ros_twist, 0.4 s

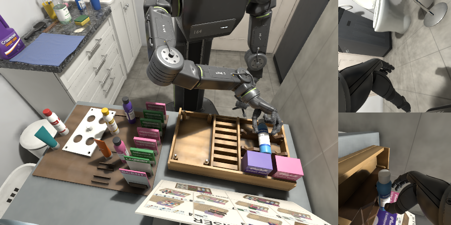R 552 48 873, 79 -31 -53, 44 89 13, 41, tips 12 13 104, 20 66 105, 5 66 105, -9 34 55, -18 33 49. L 83 319 391, -47 -15 -87, 25 -97 3, 81, tips 13 10 103, 18 -89 104, 3 -90 105, -11 -90 102, -24 -88 86. Base. Camera 822 -338 1428, -62 12 -78, 24 97 -4

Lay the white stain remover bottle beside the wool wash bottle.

right_twist: {linear: {x: -0.022, y: -0.163, z: 0.059}, angular: {x: 0.39, y: -0.01, z: -0.17}}
right_gripper: {position: 0.047}
right_thumb: {thumb_x: -0.001, thumb_y: -0.002, thumb_z: 0.000}
right_index: {index_x: 0.000, index_y: 0.003, index_z: 0.000}
right_middle: {middle_x: 0.000, middle_y: 0.002, middle_z: 0.000}
right_ring: {ring_x: 0.000, ring_y: 0.000, ring_z: 0.000}
right_little: {little_x: 0.000, little_y: 0.000, little_z: 0.000}
left_twist: {linear: {x: 0.000, y: 0.000, z: 0.000}, angular: {x: 0.00, y: 0.00, z: 0.00}}
left_gripper: {position: 0.081}
left_thumb: {thumb_x: 0.000, thumb_y: 0.000, thumb_z: 0.000}
left_index: {index_x: 0.000, index_y: 0.000, index_z: 0.000}
left_middle: {middle_x: 0.000, middle_y: 0.000, middle_z: 0.000}
left_ring: {ring_x: 0.000, ring_y: 0.000, ring_z: 0.000}
left_little: {little_x: 0.000, little_y: 0.000, little_z: 0.000}
cmd_vel: {linear: {x: 0.000, y: 0.000}, angular: {z: 0.000}}
